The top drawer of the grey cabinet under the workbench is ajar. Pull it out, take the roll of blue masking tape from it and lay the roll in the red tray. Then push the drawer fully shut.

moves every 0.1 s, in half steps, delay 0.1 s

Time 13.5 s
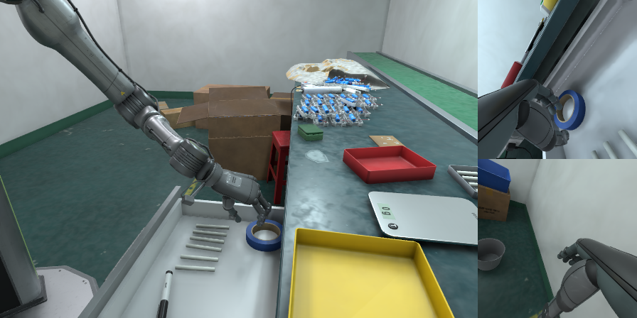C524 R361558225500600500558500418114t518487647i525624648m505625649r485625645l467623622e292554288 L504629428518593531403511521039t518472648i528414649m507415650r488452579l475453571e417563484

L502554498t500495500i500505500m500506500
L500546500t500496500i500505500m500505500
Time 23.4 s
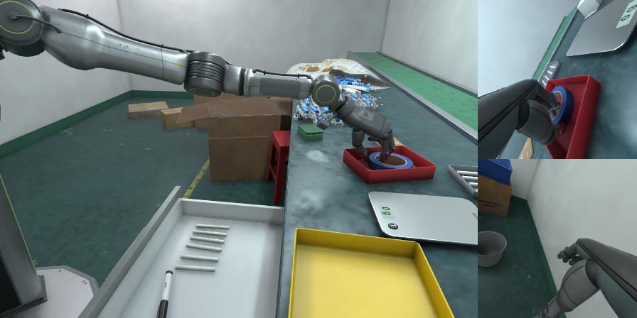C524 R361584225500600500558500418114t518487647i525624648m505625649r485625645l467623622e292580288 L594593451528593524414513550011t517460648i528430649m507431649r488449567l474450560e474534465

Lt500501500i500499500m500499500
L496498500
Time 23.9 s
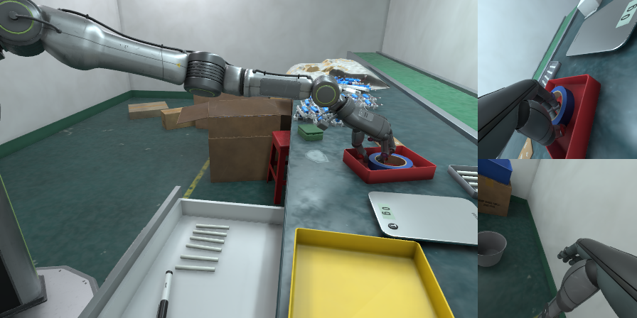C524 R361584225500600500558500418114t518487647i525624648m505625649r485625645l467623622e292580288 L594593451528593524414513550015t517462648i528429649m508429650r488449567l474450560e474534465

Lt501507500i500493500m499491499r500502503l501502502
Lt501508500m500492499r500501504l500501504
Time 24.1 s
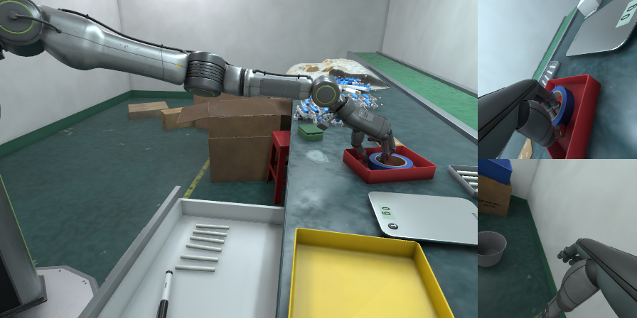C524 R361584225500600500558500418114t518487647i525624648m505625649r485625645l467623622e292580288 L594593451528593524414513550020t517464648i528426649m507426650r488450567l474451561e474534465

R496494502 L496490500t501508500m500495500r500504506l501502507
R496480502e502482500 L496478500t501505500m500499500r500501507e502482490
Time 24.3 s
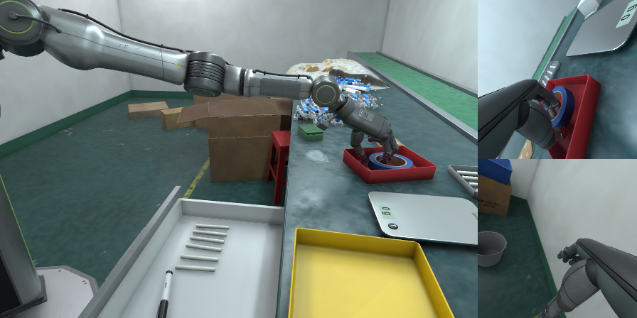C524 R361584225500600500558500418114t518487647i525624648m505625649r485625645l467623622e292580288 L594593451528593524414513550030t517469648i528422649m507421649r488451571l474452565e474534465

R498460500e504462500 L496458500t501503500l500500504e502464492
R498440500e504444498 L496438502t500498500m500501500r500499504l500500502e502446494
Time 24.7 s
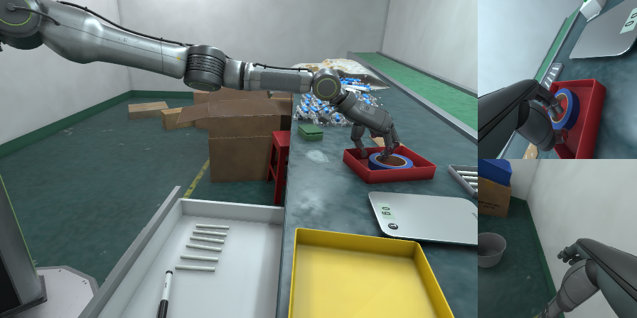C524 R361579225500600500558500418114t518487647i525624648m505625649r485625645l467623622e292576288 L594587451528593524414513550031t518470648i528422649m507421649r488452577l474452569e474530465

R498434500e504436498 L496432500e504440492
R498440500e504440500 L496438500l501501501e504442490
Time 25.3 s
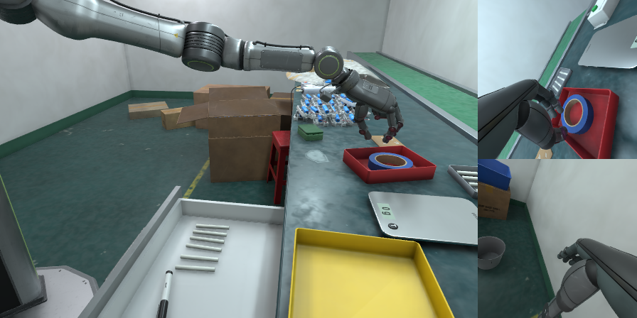C524 R361566225500600500558500418114t518487647i525624648m505625649r485625645l467623622e292562288 L594574451528593524414513549028t518467648i528422649m507421649r488452578l475454571e474516465

R498498500
hold
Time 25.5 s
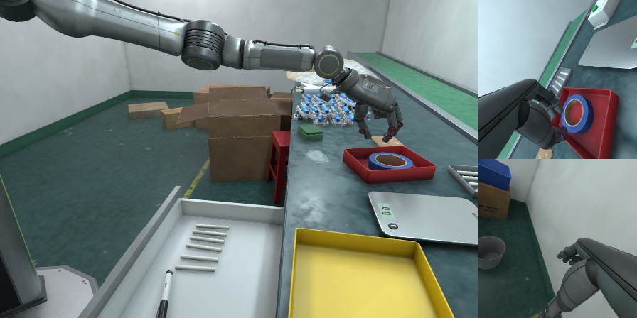C524 R361566225500600500558500418114t518487647i525624648m505625649r485625645l467623622e292562288 L594574451528593524414513549028t518467648i528422649m507421649r488452578l475454571e474516464

hold
L474496498498498500500t500502500i500498500m500498500
L452498499498494500500t500505500i500494500m500495500
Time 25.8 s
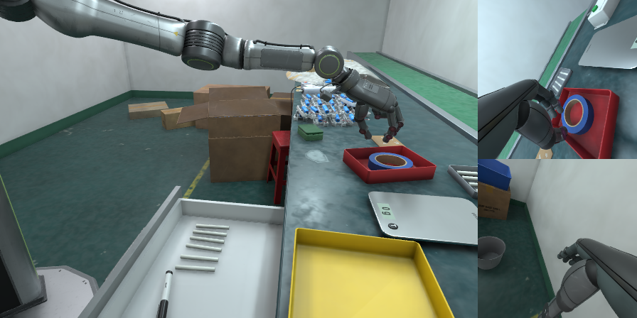C524 R361566225500600500558500418114t518487647i525624648m505625649r485625645l467623622e292562288 L594574451528593524414513550028t518467648i528422649m507421649r488452578l475454571e474516464

L428504497496492500500t500508500i500491500m500491500
L412506496496490500500t500510500i500490500m500490500
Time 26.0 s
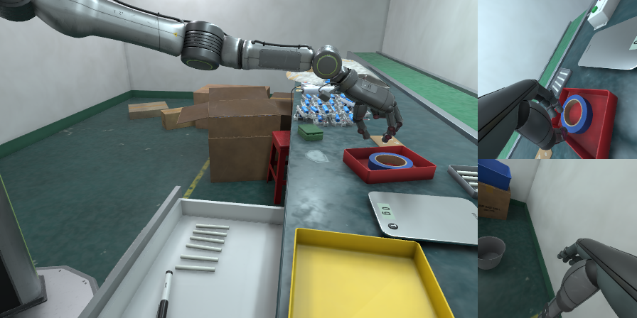C524 R361566225500600500558500418114t518487647i525624648m505625649r485625645l467623622e292562288 L592574450528593524414513549032t518469648i528419649m507419649r488452578l475454571e473516469

L400508494494488500500t500511500i500490500m500489500
L386510492494486500500t500511500i500489500m500489500
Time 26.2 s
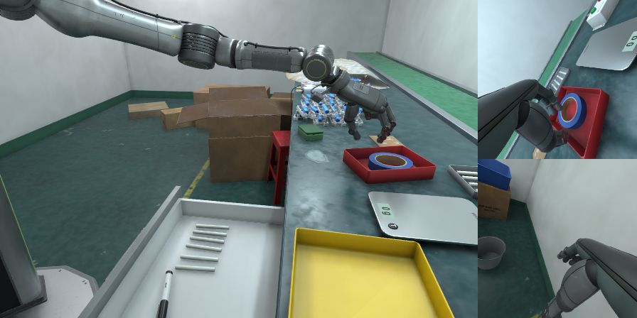C524 R361566225500600500558500418114t518487647i525624648m505625649r485625645l467623622e292562288 L586575450528593524413514546045t518475648i528413649m507413649r488452578l475454571e469517477

L374512490494486500500t500510500i500491500m500491500
L362514491492484502500
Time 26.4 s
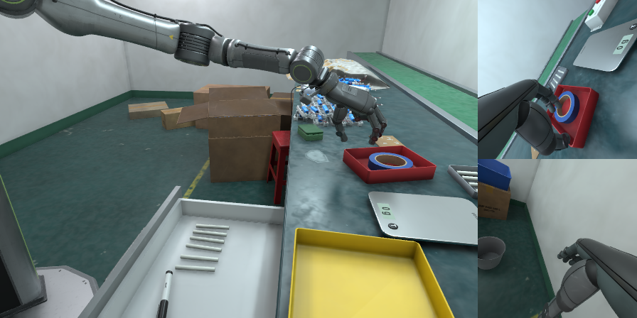C524 R361566225500600500558500418114t518487647i525624648m505625649r485625645l467623622e292562288 L578576450527593524411515543058t518482648i528406649m507406649r488452578l475454571e465516486

L354514491492484502500
L348516491492482502500
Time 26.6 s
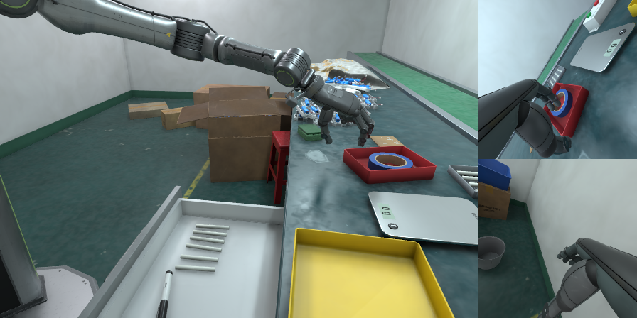C524 R361566225500600500558500418114t518487647i525624648m505625649r485625645l467623622e292562288 L569577449527594523410516539068t518487648i528401649m507401649r488452578l475454571e461513494

L344516491492484502500
L344518491492484504500
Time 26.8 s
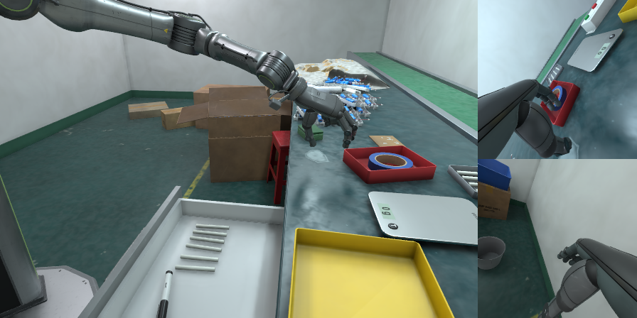C524 R361566225500600500558500418114t518487647i525624648m505625649r485625645l467623622e292562288 L555579448525594522407517534070t518488648i528401649m507401649r488452578l475454571e456507504

L344520493492486504500
L346524495492488504500
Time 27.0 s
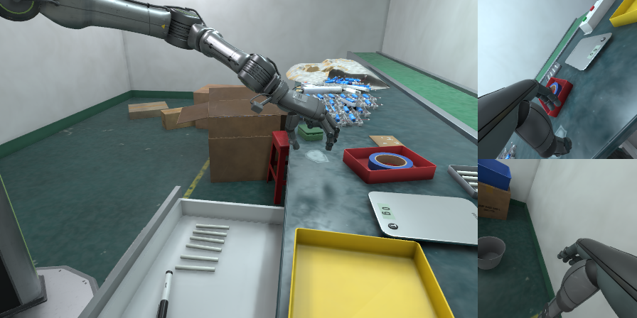C524 R361566225500600500558500418114t518487647i525624648m505625649r485625645l467623622e292562288 L546580447525595521406517531070t518488648i528401649m507401649r488452578l475454571e454505506

L346526497492492504500
L348530499492494504500
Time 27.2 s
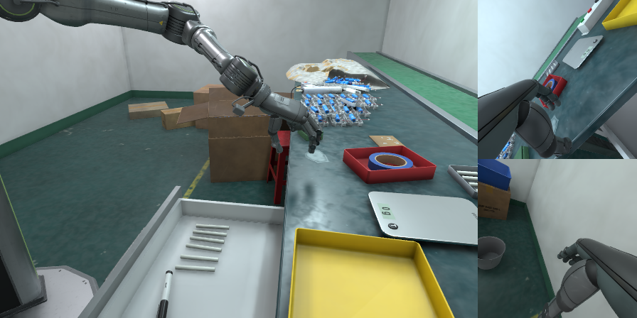C524 R361566225500600500558500418114t518487647i525624648m505625649r485625645l467623622e292562288 L531582446523595520405518527070t518488648i528401649m507401649r488452578l475454571e450501511

L348530499492498506500
L348534499490500506500
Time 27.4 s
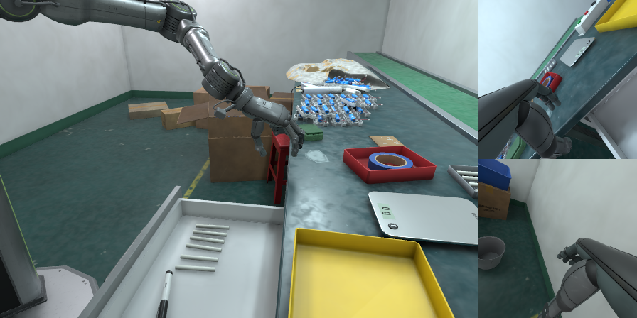C524 R361566225500600500558500418114t518487647i525624648m505625649r485625645l467623622e292562288 L523584446523596519405518525070t518488648i528401649m507401649r488452578l475454571e449500513

L350536499490502506500
L350540501490504506500
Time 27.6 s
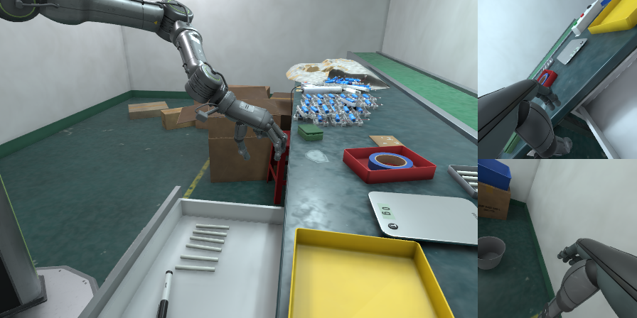C524 R361566225500600500558500418114t518487647i525624648m505625649r485625645l467623622e292562288 L511587446521596516405517525070t518488648i528401649m507401649r488452578l475454571e445501516

L352540503490504506500
L352542503490506506500
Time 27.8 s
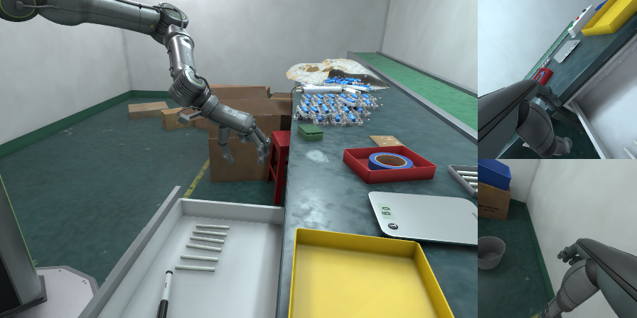C524 R361566225500600500558500418114t518487647i525624648m505625649r485625645l467623622e292562288 L500590446520597514405517525070t518488648i528401649m507401649r488452578l475454571e440505520

L352542503490506504500
L350542501490508504500
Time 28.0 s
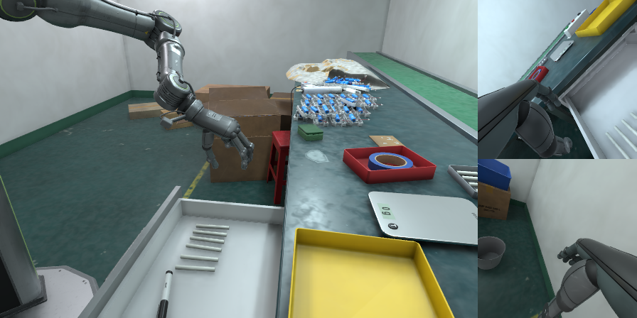C524 R361566225500600500558500418114t518487647i525624648m505625649r485625645l467623622e292562288 L489593446519598511405516526070t518488648i528401649m507401649r488452578l475454571e432510524

L352542501490508504500
L352540501490508506500
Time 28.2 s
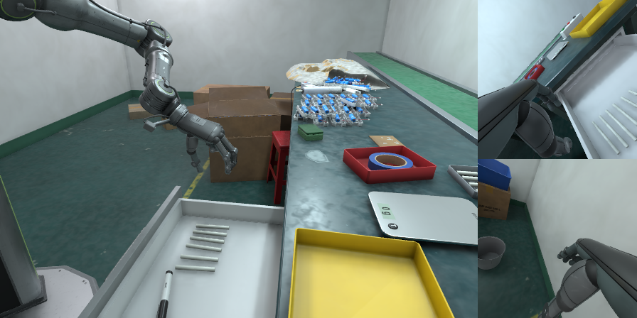C524 R361566225500600500558500418114t518487647i525624648m505625649r485625645l467623622e292562288 L477597446519598508405516527070t518488648i528401649m507401649r488452578l475454571e421518528

L352542501490506506500
L352542503490506506500
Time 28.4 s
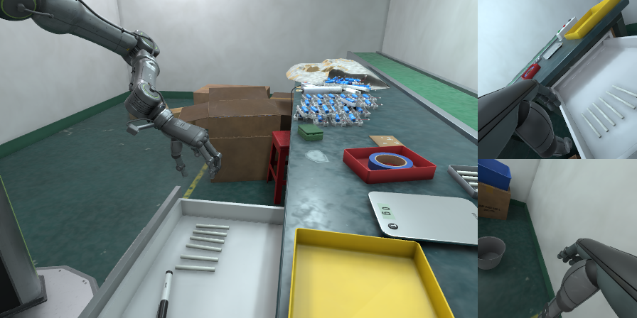C524 R361566225500600500558500418114t518487647i525624648m505625649r485625645l467623622e292562288 L463601446517598504406515529070t518488648i528401649m507401649r488452578l475454571e401529531

L352542501490506504500
L354542501490508504500
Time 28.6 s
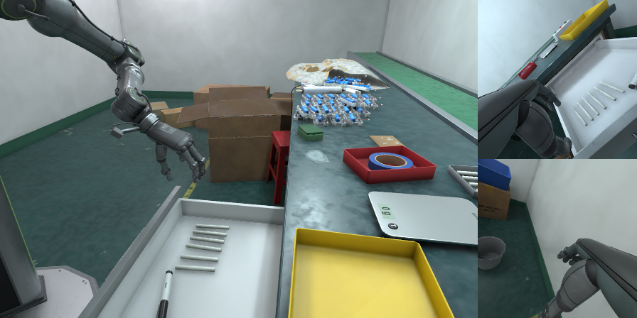C524 R361566225500600500558500418114t518487647i525624648m505625649r485625645l467623622e292562288 L455604445516599502406515530070t518488648i528401649m507401649r488452578l475454571e393532532

L354544501490508504500
L370560502492506504500
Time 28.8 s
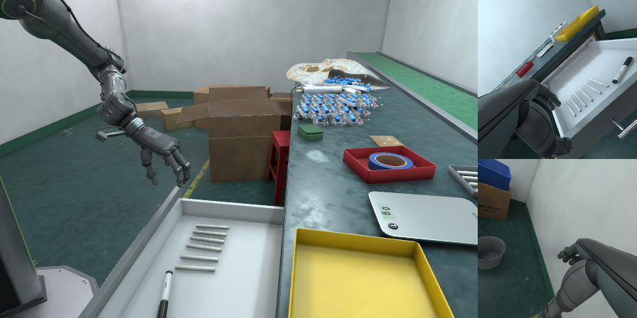C524 R361566225500600500558500418114t518487647i525624648m505625649r485625645l467623622e292562288 L444607445515599500406515531070t518488648i528401649m507401649r488452578l475454571e375538531

L390582504494504504500
L422606505
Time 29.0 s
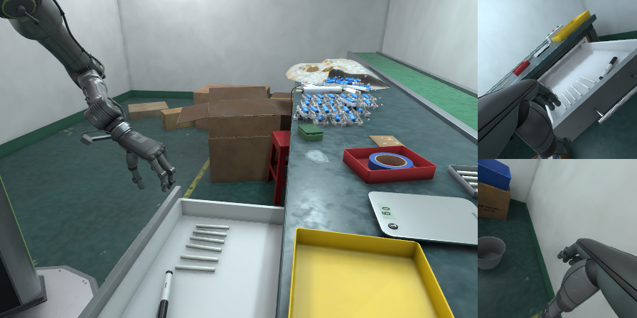C524 R361566225500600500558500418114t518487647i525624648m505625649r485625645l467623622e292562288 L431612445514599497407515533070t518488648i528401649m507401649r488452578l475454571e350542525

L448620505
L472614505
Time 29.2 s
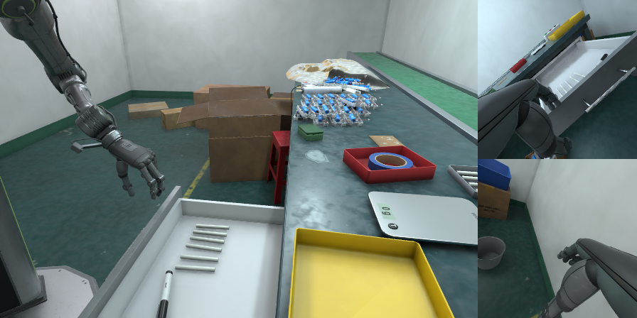C524 R361566225500600500558500418114t518487647i525624648m505625649r485625645l467623622e292562288 L426618446514599496407515534070t518488648i528401649m507401649r488452578l475454571e344543522

L486598502
L494568502
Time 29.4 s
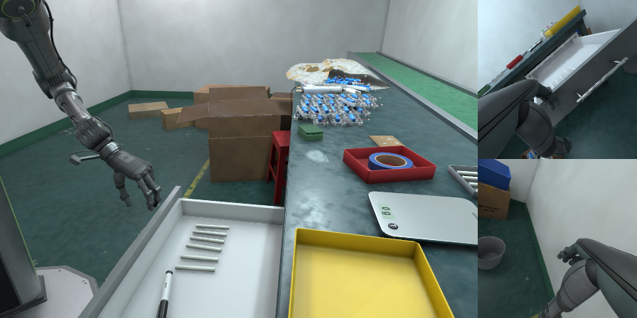C524 R361566225500600500558500418114t518487647i525624648m505625649r485625645l467623622e292562288 L423627446514599496407514534070t518488648i528401649m507401649r488452578l475454571e338547517

hold
L498516500
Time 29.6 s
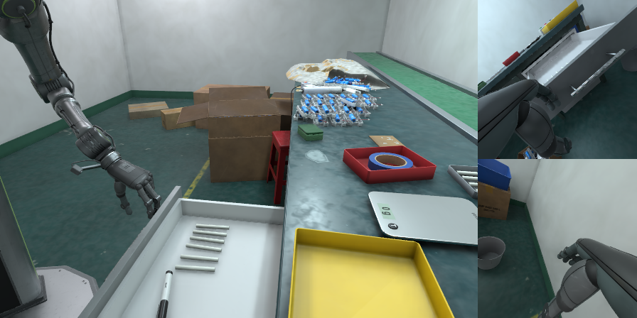C524 R361566225500600500558500418114t518487647i525624648m505625649r485625645l467623622e292562288 L422635446513599496407514534070t518488648i528401649m507401649r488452578l475454571e337550514

hold
hold
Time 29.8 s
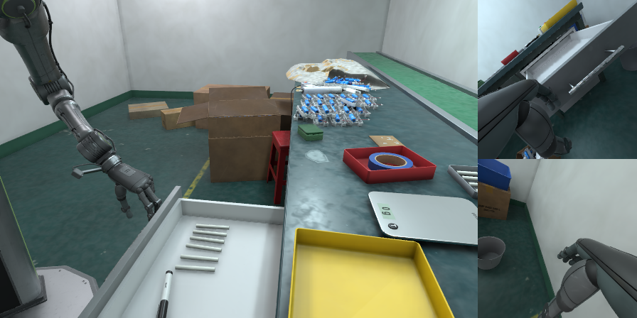C524 R361566225500600500558500418114t518487647i525624648m505625649r485625645l467623622e292562288 L422636446513599496407514534070t518488648i528401649m507401649r488452578l475454571e337551514

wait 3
L500498502
L502500502
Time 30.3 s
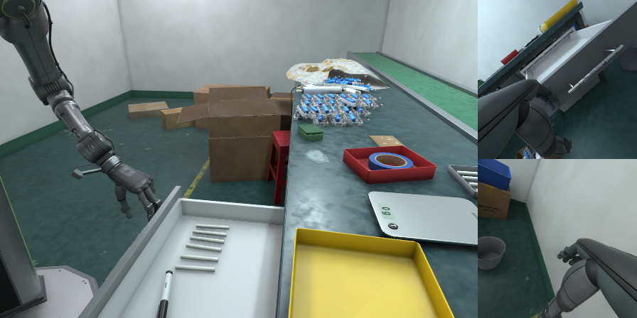C524 R361566225500600500558500418114t518487647i525624648m505625649r485625645l467623622e292562288 L422636446513599496407514534070t518488648i528401649m507401649r488452578l475454571e337551514

L504500502
hold
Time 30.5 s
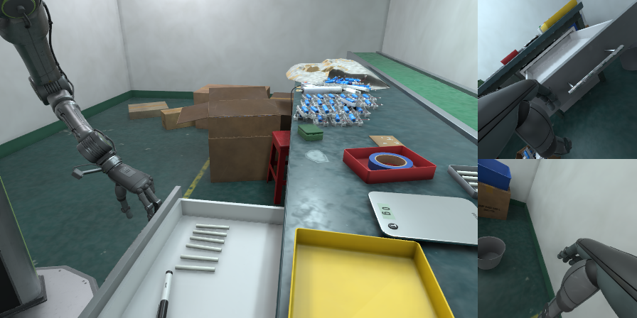C524 R361566225500600500558500418114t518487647i525624648m505625649r485625645l467623622e292562288 L422636446513599496407514534070t518488648i528401649m507401649r488452578l475454571e337550514

hold
hold
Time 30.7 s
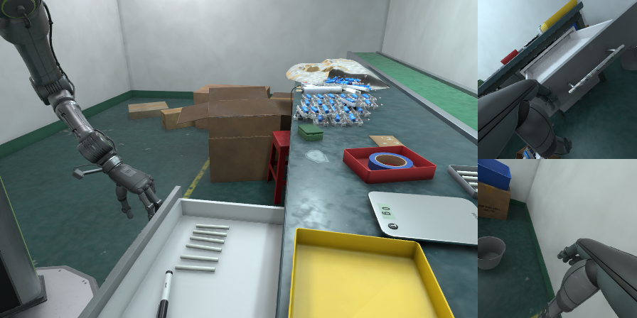C524 R361566225500600500558500418114t518487647i525624648m505625649r485625645l467623622e292562288 L423636446513599496407514534070t518488648i528401649m507401649r488452578l475454571e338551514

hold
L516500498
L536500493
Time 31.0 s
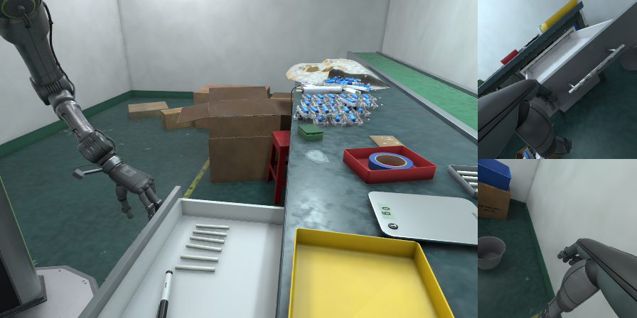C524 R361566225500600500558500418114t518487647i525624648m505625649r485625645l467623622e292562288 L423636446513599496407514534070t518488648i528401649m507401649r488452578l475454571e338551514

L564502489498500496500
L588502484498500494500
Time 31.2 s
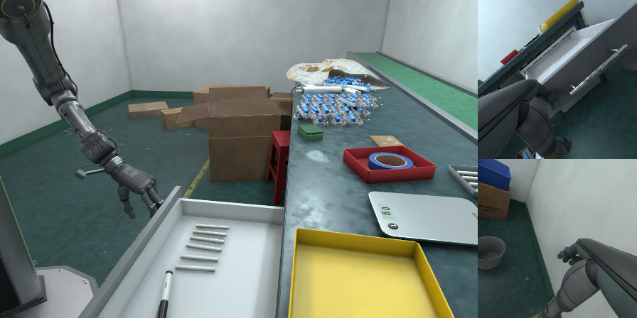C524 R361566225500600500558500418114t518487647i525624648m505625649r485625645l467623622e292562288 L425636445513599496407514534069t518488648i528401649m508402649r488452578l475454571e340551514

L610504480496498490500
L624504478496496488500m500497500
